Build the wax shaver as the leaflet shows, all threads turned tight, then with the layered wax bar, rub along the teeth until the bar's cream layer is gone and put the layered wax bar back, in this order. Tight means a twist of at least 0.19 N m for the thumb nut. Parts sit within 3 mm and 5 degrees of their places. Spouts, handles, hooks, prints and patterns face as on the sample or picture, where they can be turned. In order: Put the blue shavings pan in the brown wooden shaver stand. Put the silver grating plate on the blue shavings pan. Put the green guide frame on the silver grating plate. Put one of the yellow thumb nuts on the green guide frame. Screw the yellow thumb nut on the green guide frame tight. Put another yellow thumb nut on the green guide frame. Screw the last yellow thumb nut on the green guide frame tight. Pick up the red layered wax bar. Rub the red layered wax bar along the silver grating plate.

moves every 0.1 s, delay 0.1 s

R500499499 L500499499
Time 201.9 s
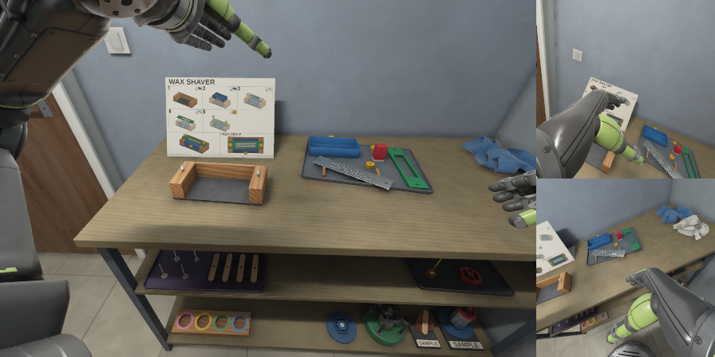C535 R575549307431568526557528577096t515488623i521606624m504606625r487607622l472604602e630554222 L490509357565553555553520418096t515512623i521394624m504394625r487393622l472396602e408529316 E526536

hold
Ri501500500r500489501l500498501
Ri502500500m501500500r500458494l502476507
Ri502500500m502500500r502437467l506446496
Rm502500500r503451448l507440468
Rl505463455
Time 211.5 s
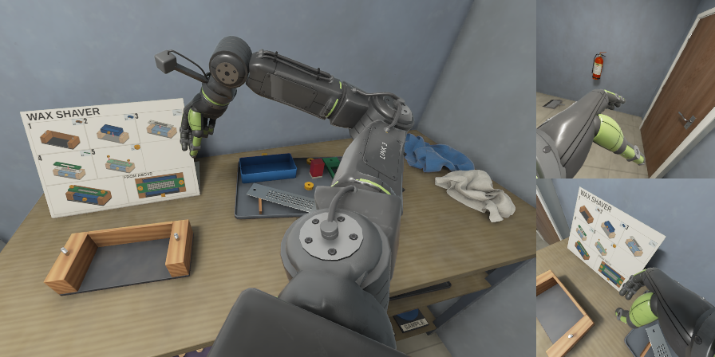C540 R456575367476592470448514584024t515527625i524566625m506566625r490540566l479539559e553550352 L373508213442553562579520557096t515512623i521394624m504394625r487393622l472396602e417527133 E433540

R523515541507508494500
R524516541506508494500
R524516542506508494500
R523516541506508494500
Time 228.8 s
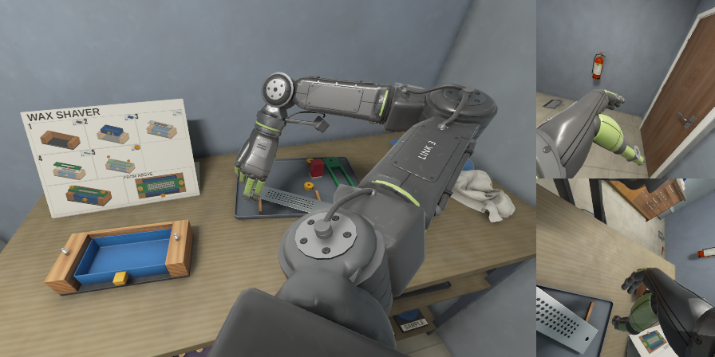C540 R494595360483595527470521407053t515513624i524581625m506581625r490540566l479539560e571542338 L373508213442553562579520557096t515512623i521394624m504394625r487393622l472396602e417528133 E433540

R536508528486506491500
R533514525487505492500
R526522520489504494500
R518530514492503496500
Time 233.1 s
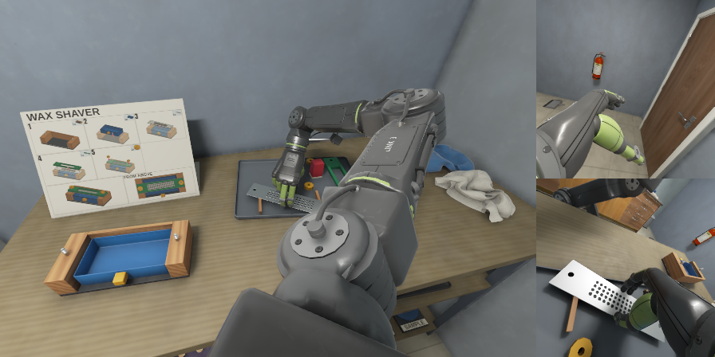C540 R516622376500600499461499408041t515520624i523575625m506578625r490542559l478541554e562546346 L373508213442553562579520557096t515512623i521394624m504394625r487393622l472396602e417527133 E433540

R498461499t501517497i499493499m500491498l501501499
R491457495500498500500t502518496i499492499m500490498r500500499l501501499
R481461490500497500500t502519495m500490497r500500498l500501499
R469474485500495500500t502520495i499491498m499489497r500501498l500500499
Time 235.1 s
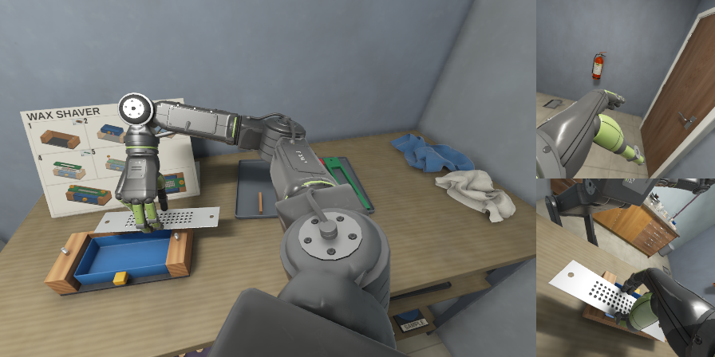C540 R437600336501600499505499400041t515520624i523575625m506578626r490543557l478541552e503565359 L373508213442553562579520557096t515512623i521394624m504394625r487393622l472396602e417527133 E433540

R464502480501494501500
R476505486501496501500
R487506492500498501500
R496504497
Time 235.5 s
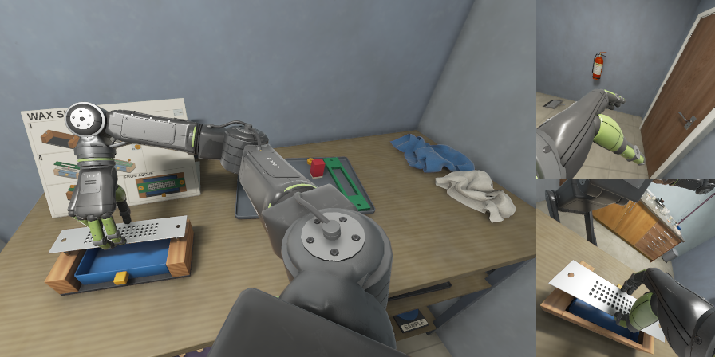C540 R421602327501600500514500401041t515520624i523575625m506578626r490543557l478541552e485567354 L373508213442553562579520557096t515512623i521394624m504394625r487393622l472396602e418527133 E433540

R500501500500500500500
hold
hold
hold
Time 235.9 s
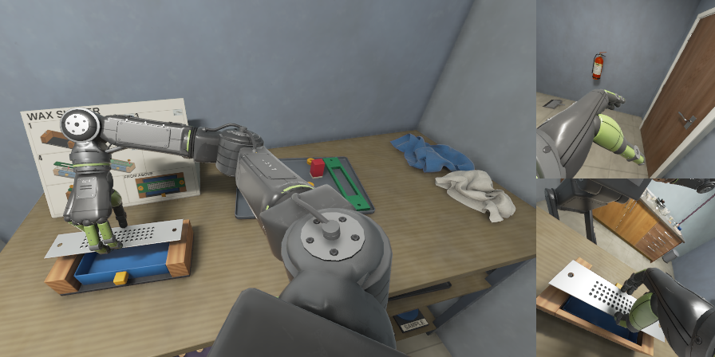C540 R420603327501600500514500401041t515520624i523575625m506578626r490543557l478541552e484568353 L373508213442553562579520557096t515512623i521394624m504394625r487393622l472396602e417527133 E433540

hold
R502498499
R503498499
hold
hold
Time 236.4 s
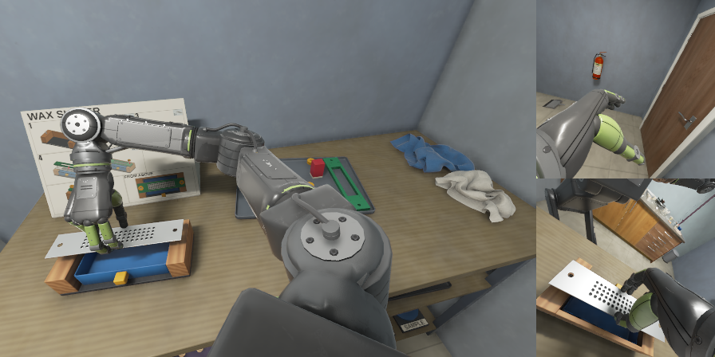C540 R420603327501600500514500401041t515520624i523575625m506578626r490543557l478541552e485568353 L373508213442553562579520557096t515512623i521394624m504394625r487393622l472396602e417527133 E433540

hold
R501500499
R501502499
R501503498
R501503498
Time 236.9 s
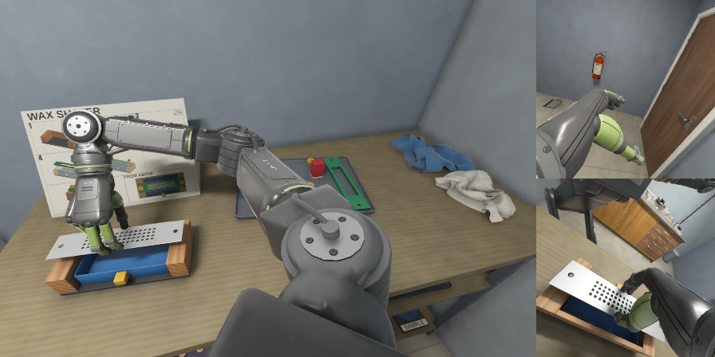C540 R420604326501600500514500401041t515520624i523575625m506578626r490543557l478541552e485568353 L373508213442553562579520557096t515512623i521394624m504394625r487393622l472396602e417527133 E433540

R501503499499501500500
R501504500
R501504500500500500500
R501503499
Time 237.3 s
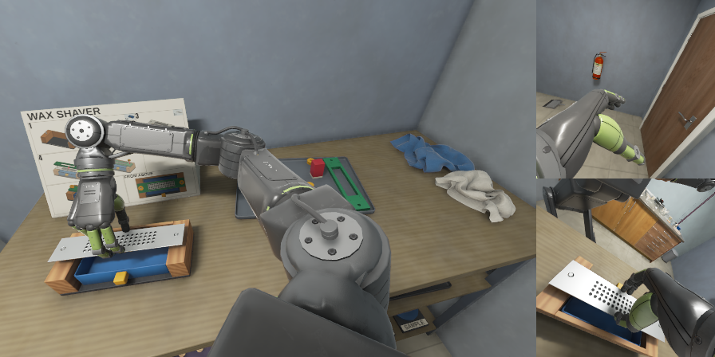C540 R420606326501600499513499401041t515520624i523575625m506578626r490543557l478541552e485569353 L373508213442553562579520557096t515512623i521394624m504394625r487393622l472396602e417527133 E433540

R501503499
R501503499
R501503500
R501503500
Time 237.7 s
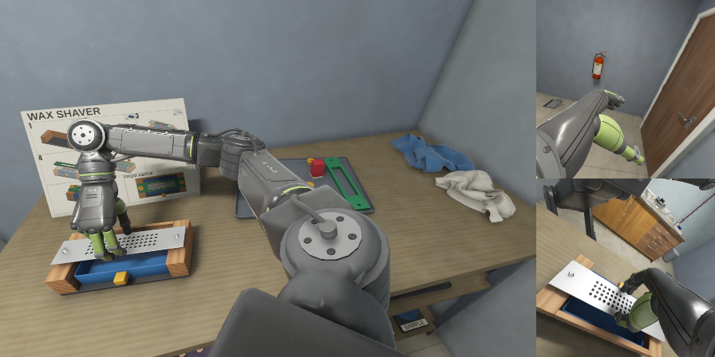C540 R420608326501600499514499401041t515520624i523575625m506578626r490543557l478541552e486570353 L373508213442553562579520557096t515512623i521394624m504394625r487393622l472396602e417527133 E433540

R501504500
R501503499
R501501499
R501500500
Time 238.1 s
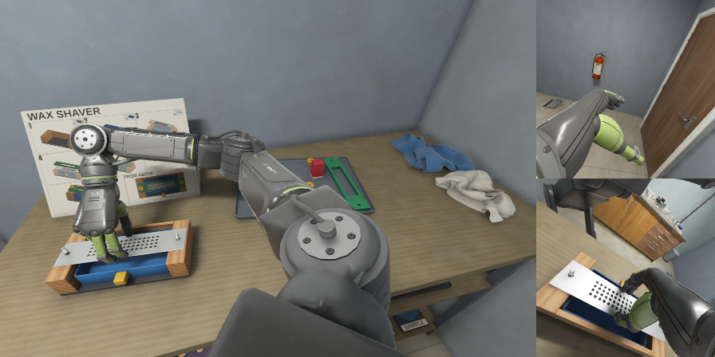C540 R420610326501600499514499401041t515520624i523575625m506578626r490543557l478541552e486571353 L373508213442553562579520557096t515512623i521394624m504394625r487393622l472396602e417527133 E433540

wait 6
R501500499
hold
hold
R501500500t502521495m500489497r500500499l500500499
Rt502516497i500494499m500492498r500500501l500500501
Rt501503499i500501500m500498499r500498504
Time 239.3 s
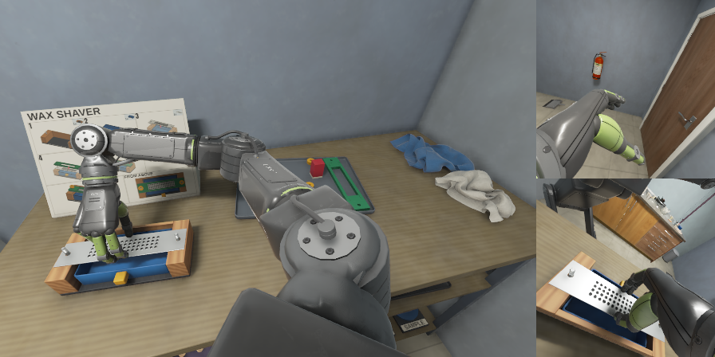C540 R420610326501600499514499401041t515520624i523575625m506578625r490543556l478541551e486571353 L373508213442553562579520557096t515512623i521394624m504394625r487393622l472396602e417527133 E433540

Rt500493500i501507500m500504500r500498508l500499505
Rt500490500i501508500m500505500r500499504l501498507
Rt500489500i501508500m500506500r500500502
Rt500492500i500503500m500503500r500500502l501499503
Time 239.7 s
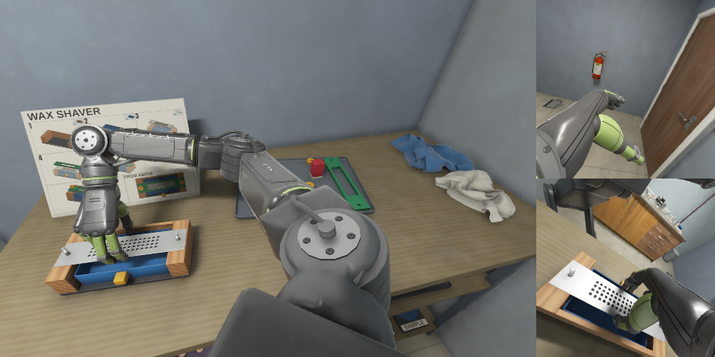C540 R420611326501600499514499401053t515513624i524581625m506582625r490541563l478540558e486571353 L373508213442553562579520557096t515512623i521394624m504394625r487393622l472396602e417527133 E433540

Rt500498500m500501500
Rt500501500r500500502
Rr500500502
R501498500
R501494500r500499501
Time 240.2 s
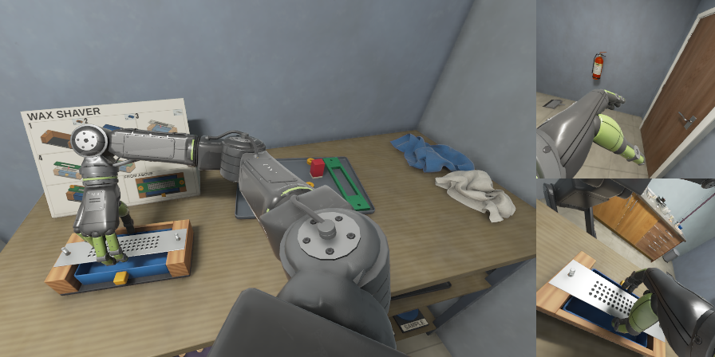C540 R420611326501600499514499401058t515510624i524583625m506583625r490541566l479539559e486571353 L373508213442553562579520557096t515512623i521394624m504394625r487393622l472396602e417527133 E433540

R501491500m500499500
R501492499
hold
hold
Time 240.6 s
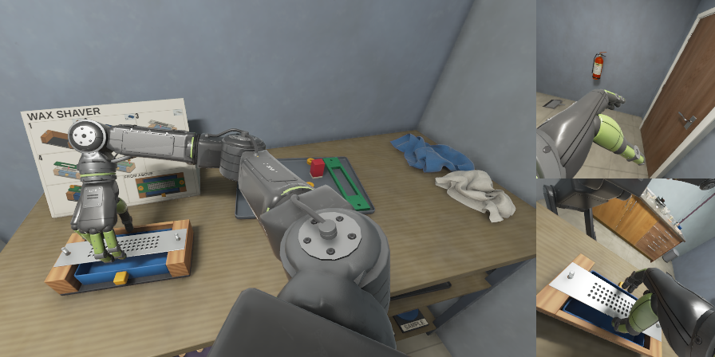C540 R420608326501600499514499401058t515510624i524583625m506583625r490540566l479539559e486570353 L373508213442553562579520557096t515512623i521394624m504394625r487393622l472396602e417527133 E433540

hold
R501492500t500510500i500490500m500491500e500494501
R503484501500501501500t500506500i500497500m500497500
R512475505502504503500t501520497i499491499m500491498r500501498l500500498
R523471511503507505500t500503500i500495500m500495500r500501500l500500501
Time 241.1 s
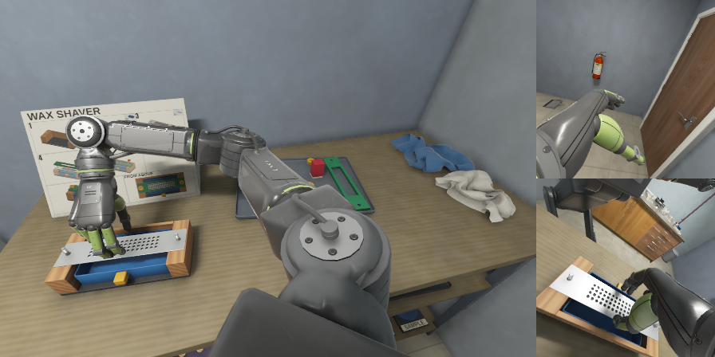C540 R421605326500600499513499401046t515516624i524577625m506577625r490540566l479539559e486568354 L373508213442553562579520557096t515512623i521394624m504394625r487393622l472396602e417527133 E433540

R535478517505510508500t500502501l500500501
R544489521506513510500t500496501i500499501m500500501r500500501
R548496522507514510500t502517496i499492499m500492498r500500499l500500498
R549497523508514509500t500501500i500499500m500499500r500499500l501500500
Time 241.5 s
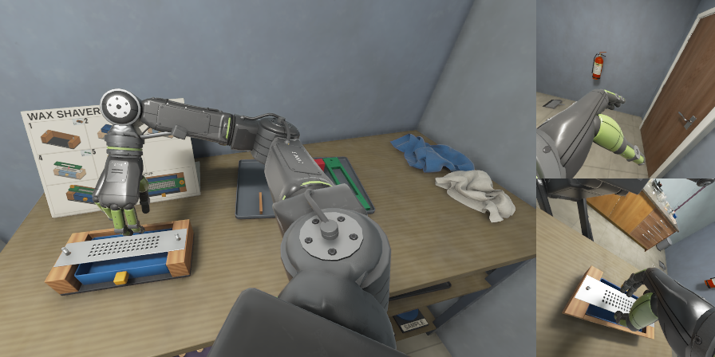C540 R434596334489599508498507400036t515522624i524573625m506573625r490541566l479539560e507564360 L373508213442553562580520557096t515512623i521394624m504394625r487393622l472396602e417527133 E433540

R548497523508513509500t501513497i499493498m500493498r500500499l500500499
R548497523509513509500t499492502i501502501m500502501r500500501l500500501
R549497522510513508500m500502501
R549497522510513507500i501504501e568470469
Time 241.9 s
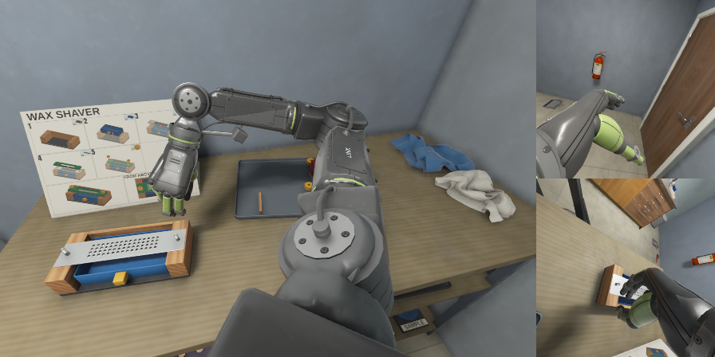C540 R454595345478595523476518405021t516532623i523567625m506567624r490540565l479539559e540556358 L373508213442553562579520557096t515512623i521394624m504394625r487393622l472396602e417527133 E433540

R549497523509514506500e559476464
R548498524507514504500e553480461
R547499524505514502500
R546499524504514501500
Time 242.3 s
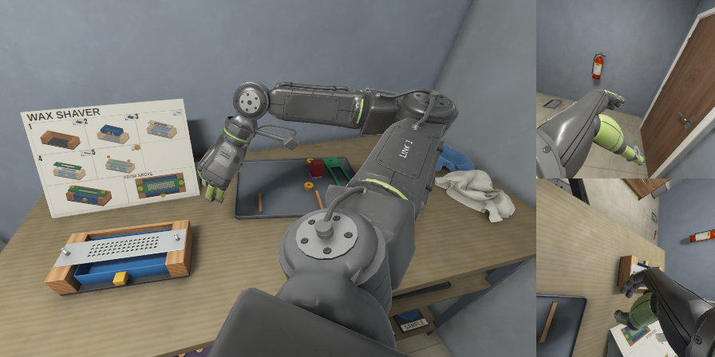C540 R475594356476588540455527415033t515523624i524571626m506570625r490540566l478539560e566545343 L373508213442553562579520557096t515512623i521394624m504394625r487393622l472396602e417528133 E433540

R547499525501515500500
R546499525498516499500
R545500525496517499500
R544500525494517499500
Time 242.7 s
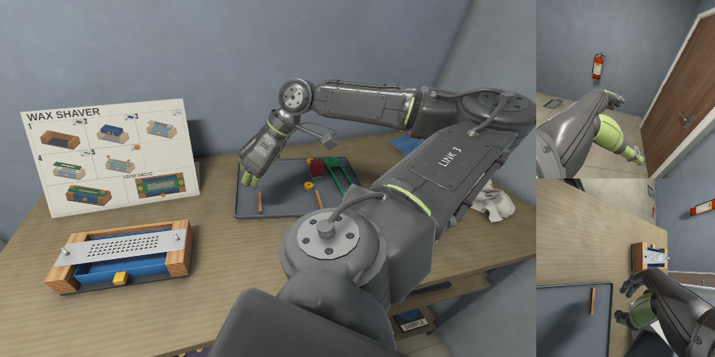C540 R495594367486588546437528428033t515523625i524571626m506570625r490540566l478539560e579540328 L373508213442553562579520557096t515512623i521394624m504394625r487393622l472396602e417527133 E433540

R543501524492516498500
R541501523491515498500
R539501523490515499500
R539501523489515500500
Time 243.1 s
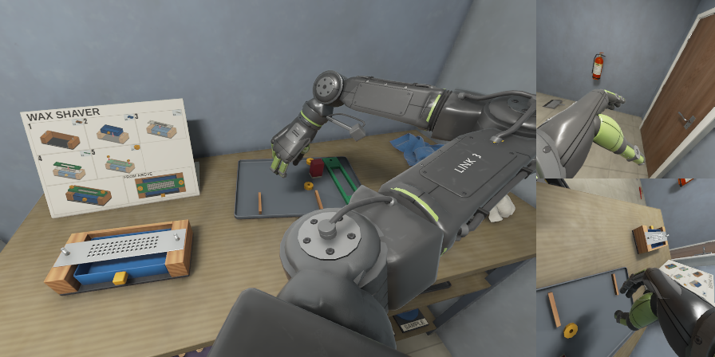C540 R515595378498592538421522442033t515523625i524571626m506570625r490540566l478539560e583539322 L373507213442553562579520557096t515512623i521394624m504394625r487393622l472396602e416527133 E433540

R539501523488515501500
R539501523488515501500
R541501524489515501500
R541502524489515502500
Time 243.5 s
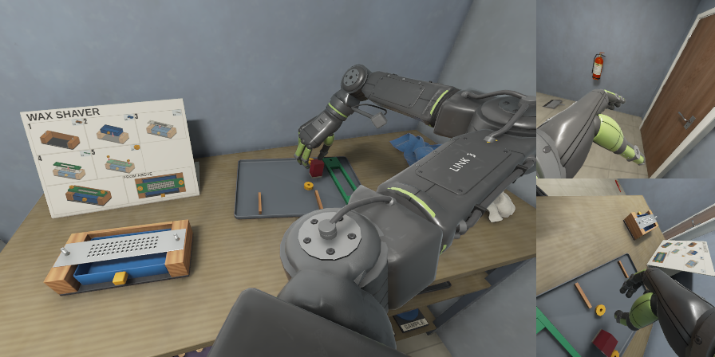C540 R533596387503598521410512459033t515523625i524571626m506570625r490540566l478539560e582540324 L373507213442553562579520557096t515512623i521394624m504394625r487393622l472396602e416527133 E433540

R540508523490514503500
R537515521491513503500
R529524516493510502500
R519532511495507501500
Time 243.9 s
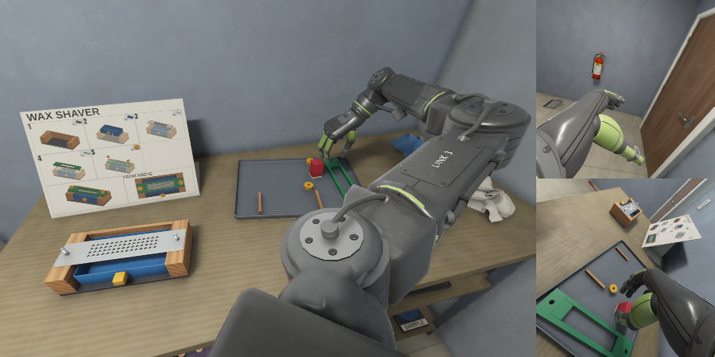C540 R550600397501600504403502478033t515523625i524571626m506570625r490540566l478539560e578545331 L373507213442553562579520557096t515512623i521394624m504394625r487393622l472396602e416527133 E433540

R509537506
R502535502
R499528500500500500500
R499518499
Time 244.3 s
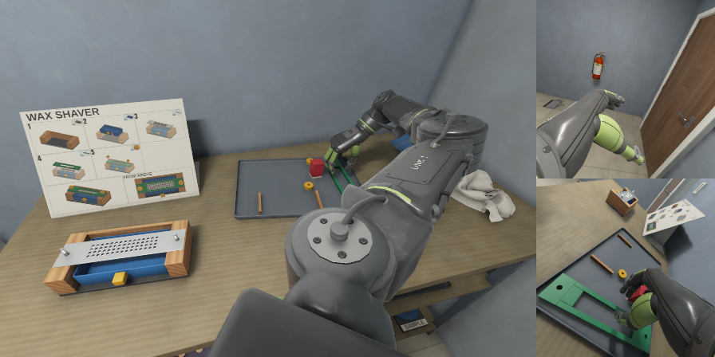C540 R556615400500600499401500484033t515523625i524571626m506570625r490540566l478539560e574553336 L373507213442553562579520557096t515512623i521394624m504394625r487393622l472396602e416528133 E433540

R499508499e497501502
hold
hold
hold
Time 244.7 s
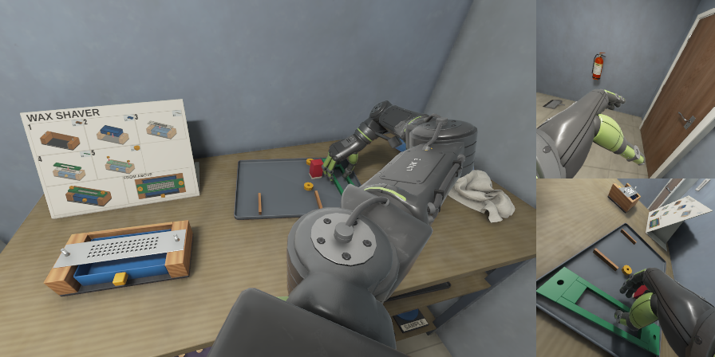C540 R556621400499600499401499484033t515523625i524571626m506570625r490540566l478539560e573555337 L373508213442553562579520557096t515512623i521394624m504394625r487393622l472396602e416528133 E433540

hold
hold
R498499500
R497498500
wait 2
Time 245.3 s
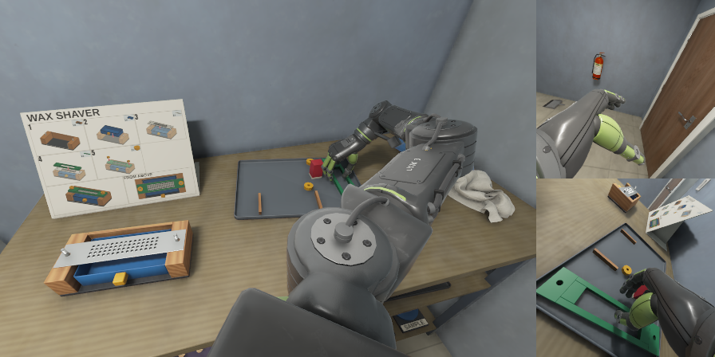C540 R555621400499600499401499484033t515523625i524571626m506570625r490540566l478539560e573555337 L373508213442553562579520557096t515512623i521394624m504394625r487393622l472396602e416528133 E433540

hold
R500502499t500506500i500494500m500495500
R500506499500500499500
R499509499t500506500i500494500m500495500
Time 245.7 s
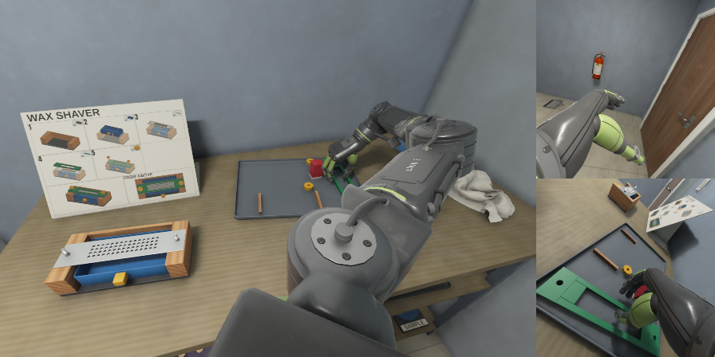C540 R556622400500600499401499484027t515526625i524568626m506568625r490540566l478539560e573555337 L373508213442553562579520557096t515512623i521394624m504394625r487393622l472396602e416528133 E433540

R499509499t500505500i500494500m500495500
R499506499501501500500t500504500i500494500m500495500e502507499
R499504499t500505500i500494500m500495500e503508496
Rt500505500i500494500m500495500
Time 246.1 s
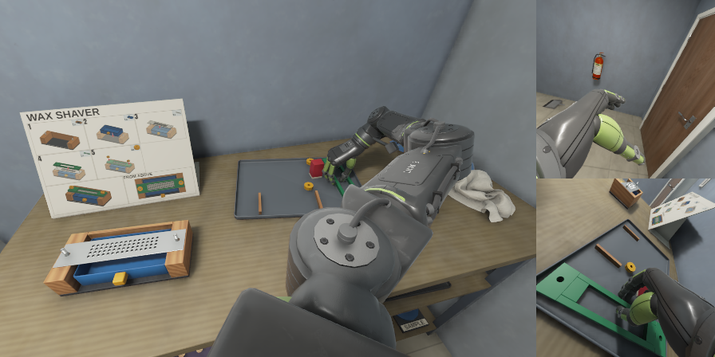C540 R556625400500600500401500485014t515532625i524560626m506561625r490540566l478539560e573557337 L373508213442553562579520557096t515512623i521394624m504394625r487393622l472396602e416527133 E433540

Rt500505500i500494500m500495500
R500499499t500505500i499498500m500495500
Rt500502499i499498499m500499499
Rt501508497i499494498m500497498r500500499l500500499
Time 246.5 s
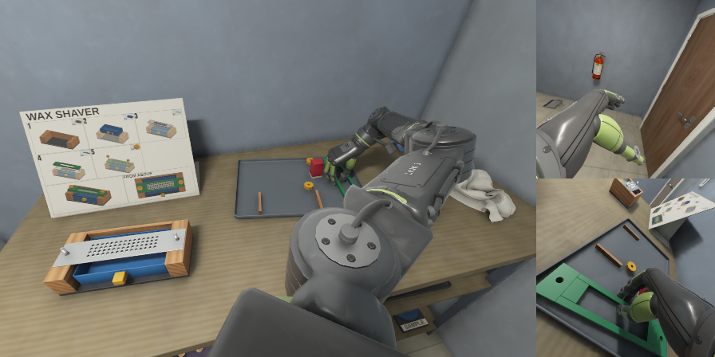C540 R556625400500600500401500485007t515535625i524557626m507557626r490540566l478539560e574558336 L373507213442553562579520557096t515512623i521394624m504394625r487393622l472396602e416527133 E433540

R499498500t501514495i499491497m499495497r500500497l501500497
R498492500t502517494i498490497m499493497
R498484499r500500497l501501497
R499472499500500499500r500500497l501500497
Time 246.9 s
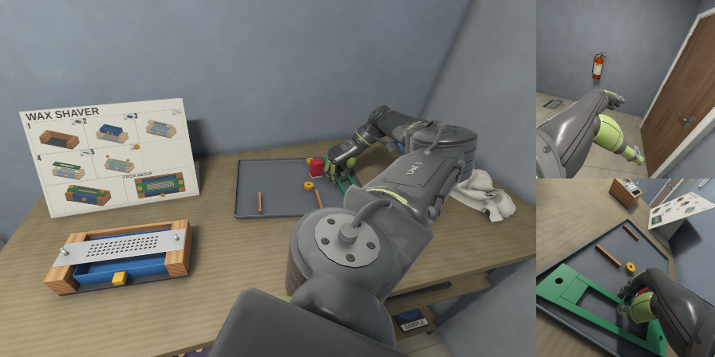C540 R556623400500600500401500485006t515535625i524555626m506556625r490540564l479539557e574557336 L373507213442553562579520557096t515512623i521394624m504394625r487393622l472396602e416527133 E433540

R499462499t502517494r500500497l500500498
R497456498500499500500r500500497l500500498
R492457495500497500500
R481464489500494499500r500501497l500501498
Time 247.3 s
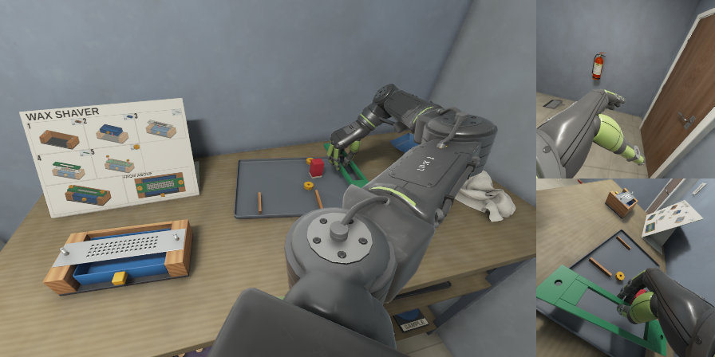C540 R555607399500600500401500483005t515535625i524555626m506556625r490540560l479539554e576551334 L373507213442553562579520557096t515512623i521394624m504394625r487393622l472396602e416527133 E433540

R469473482500491499500
R459484477500487499500
R455494475501486499500r499501498l500501499
R453498474501485499500e501494497
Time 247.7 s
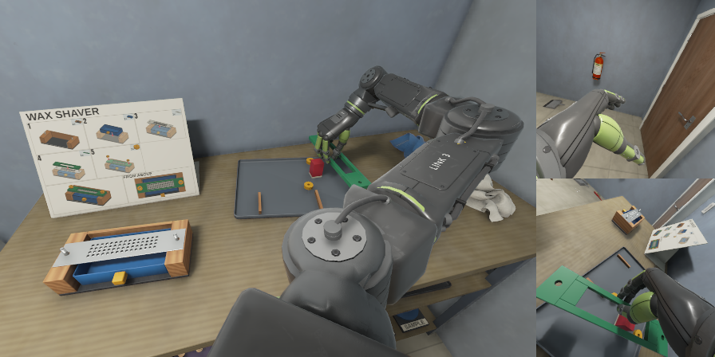C540 R541598391502600501405502468005t515535625i524555626m506556625r490541558l479540552e578546331 L373507213442553562579520557096t515512623i521394624m504394625r487393622l472396602e416527133 E433540

R454499473501485500500
R453499473500485500500
R453498474501485500500r500501499l500501499
R454498474501485499500
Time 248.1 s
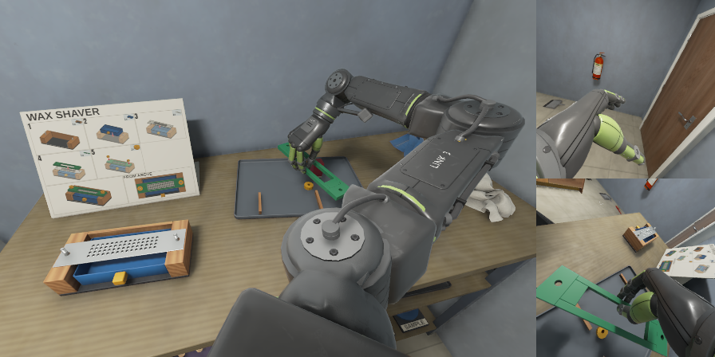C540 R521598380503600503415504448005t515535625i524555626m506556625r490542556l478541552e578545331 L373507213442553562579520557096t515512623i521394624m504394625r487393622l472396602e416527133 E433540

R454499473501486499500
R454499473501486500500
R454498473501485500500
R454498474501485500500
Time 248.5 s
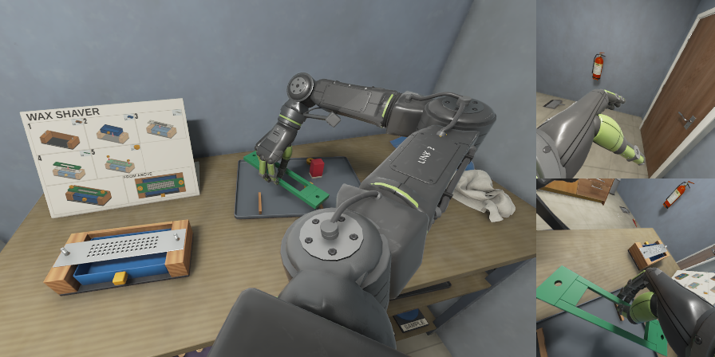C540 R502598368503600505429506430005t515535625i524555626m506556625r490543556l478542551e573545337 L373507213442553562579520557096t515512623i521394624m504394625r487393622l472396602e417527133 E433540

R454499473501485500500
R455499473501485500500
R455498473501486500500
R454498473501486500500
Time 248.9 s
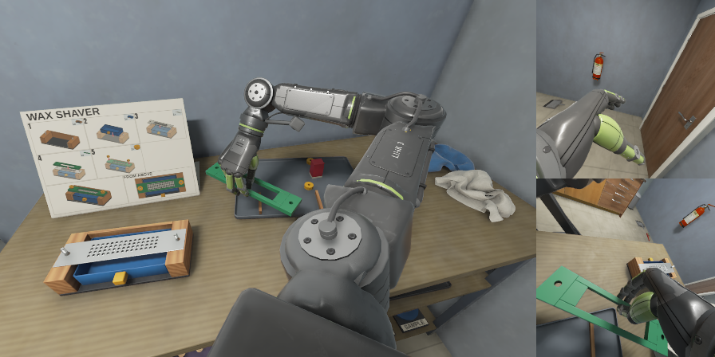C540 R482598357502600507446507416005t515535625i524555626m506556625r490543556l478542551e562549347 L373507213442553562579520557096t515512623i521394624m504394625r487393622l472396602e417527133 E433540

R455498473501485500500
R455499473501485500500
R455498473502485500500
R455498473502486501500
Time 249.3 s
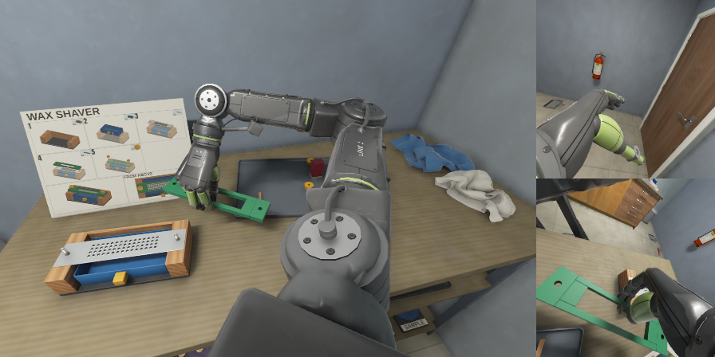C540 R463598345501600509466509406005t515535625i524555626m506556625r490543556l478542551e543555357 L373508213442553562579520557096t515512623i521394624m504394625r487393622l472396602e417527133 E433540

R455498473501486501500
R455498473501485501500
R456498473502485501500
R457499473502486501500e442504496
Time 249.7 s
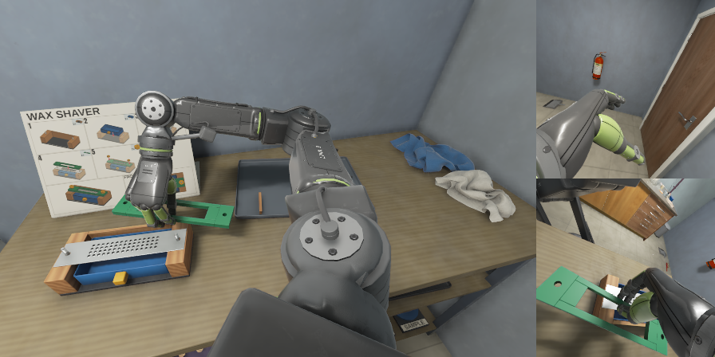C540 R443598333498599511488510401005t515535625i524555626m506556625r490543556l478542551e519561361 L373508213442553562579520557096t515512623i521394624m504394625r487393622l472396602e417527133 E433540

R458499474501486500500e444500492
R461501476501487501500e449500489
R466504478501488501500
R478507486501492501500
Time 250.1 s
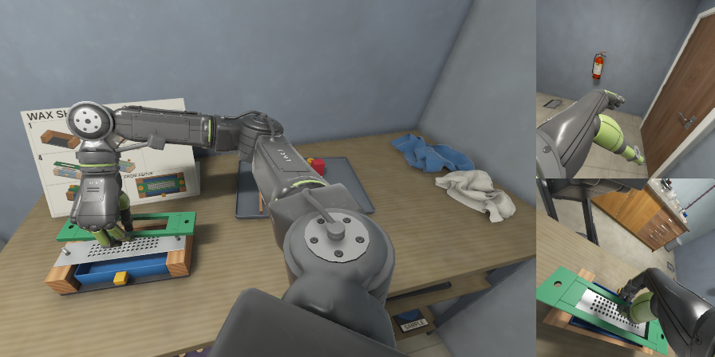C540 R425599323495599511509512401005t515535624i524555626m506556625r490543556l478542551e495562358 L373508213442553562579520557096t515512623i521394624m504394625r487393622l472396602e417527133 E433540

R489508493501496501500
R497505498
R501501499
hold
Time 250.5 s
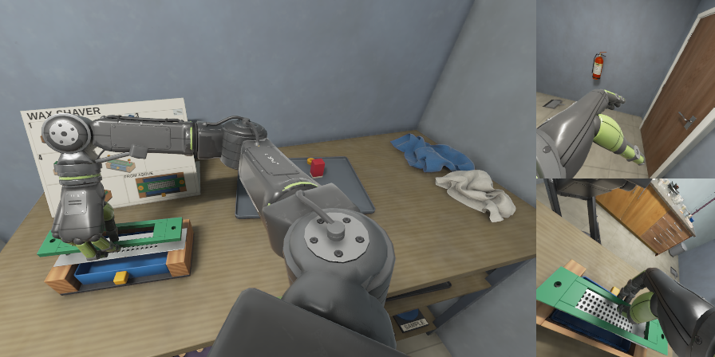C540 R420602320494599512514513402005t515535624i524555626m506556625r490543556l478542551e486564355 L373507213442553562579520557096t515512623i521394624m504394625r487393622l472396602e417527133 E433540

hold
hold
hold
hold
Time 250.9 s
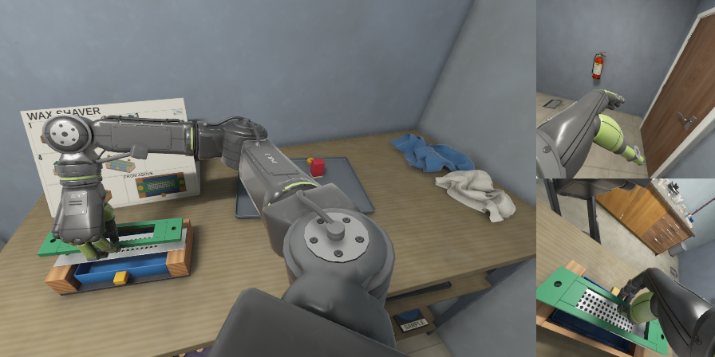C540 R420602320494599512514513402005t515535624i524555626m506556625r490543556l478542551e487564355 L373508213442553562579520557096t515512623i521394624m504394625r487393622l472396602e417527133 E433540

R503499499
hold
hold
hold
